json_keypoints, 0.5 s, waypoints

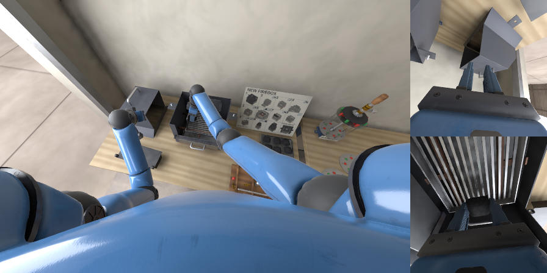R 641 41 179, 5 16 -99, -96 27 0, 48. L 555 316 316, 63 11 -77, -17 99 0, 26. Base. Camera 95 -4 905, 48 -3 -88, -6 -100 0
{"right": {"points": [635.7, 21.1, 297.7, 674.1, 31.5, 179.5, 608.7, 49.5, 179.3]}, "left": {"points": [478.9, 302.8, 408.1, 550.9, 338.5, 316.0, 558.7, 293.6, 316.1]}, "base": [0.0, 0.0, 0.000]}

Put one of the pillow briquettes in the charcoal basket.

{"right": {"points": [633.3, 19.1, 277.9, 670.7, 29.9, 159.9, 608.5, 47.2, 159.4]}, "left": {"points": [478.8, 303.6, 408.4, 551.0, 338.4, 316.2, 558.3, 293.4, 316.2]}, "base": [-0.1, 0.1, -0.001]}
